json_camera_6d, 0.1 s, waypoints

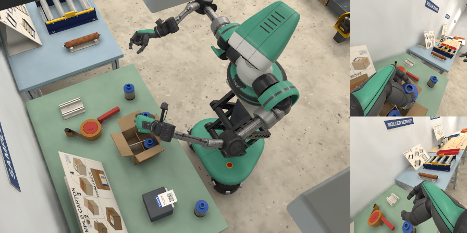R -203 -340 1663, -51 85 14, -80 -53 29, 20, tips 15 22 124, 15 71 125, 7 44 75, -10 40 66, -21 39 60. L -135 -6 1498, -1 -25 97, 100 6 3, 12, tips 14 -28 124, 15 -64 125, 7 -45 62, -10 -43 56, -22 -42 51. Base. Camera 1577, 5 -51 -86
{"right": {"position": [-0.203, -0.340, 1.663], "rotation": [-0.319, -0.034, -0.947, -0.796, -0.532, 0.288], "gripper": 0.020, "thumb": [0.015, 0.022, 0.124], "index": [0.015, 0.071, 0.125], "middle": [0.007, 0.044, 0.075], "ring": [-0.010, 0.040, 0.066], "little": [-0.021, 0.039, 0.060]}, "left": {"position": [-0.135, -0.006, 1.498], "rotation": [0.069, -0.966, -0.249, 0.998, 0.064, 0.025], "gripper": 0.012, "thumb": [0.014, -0.028, 0.124], "index": [0.015, -0.064, 0.125], "middle": [0.007, -0.045, 0.062], "ring": [-0.010, -0.043, 0.056], "little": [-0.022, -0.042, 0.051]}, "base": [0.000, 0.000, 0.000]}

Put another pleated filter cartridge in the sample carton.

{"right": {"position": [-0.201, -0.340, 1.662], "rotation": [-0.318, -0.034, -0.947, -0.797, -0.532, 0.287], "gripper": 0.020, "thumb": [0.015, 0.022, 0.124], "index": [0.015, 0.071, 0.125], "middle": [0.007, 0.044, 0.075], "ring": [-0.010, 0.041, 0.065], "little": [-0.021, 0.039, 0.060]}, "left": {"position": [-0.157, 0.005, 1.540], "rotation": [0.098, -0.964, -0.247, 0.995, 0.100, 0.007], "gripper": 0.000, "thumb": [0.016, -0.043, 0.120], "index": [0.017, -0.049, 0.121], "middle": [0.007, -0.044, 0.063], "ring": [-0.010, -0.043, 0.056], "little": [-0.022, -0.042, 0.051]}, "base": [0.000, 0.000, 0.000]}
